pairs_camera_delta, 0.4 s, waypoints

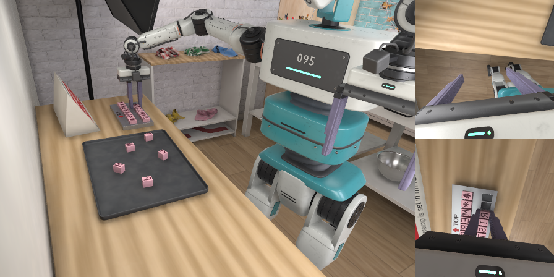R -321 -150 1282, -6 88 48, 88 -18 44, 27. L 286 46 529, -6 88 47, -68 -38 62, 128. Base. Camera 530, 6 -88 -48

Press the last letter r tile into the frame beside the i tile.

R: position x=+0 y=-3 z=-1 grip=+15 | L: position x=+1 y=+1 z=+0
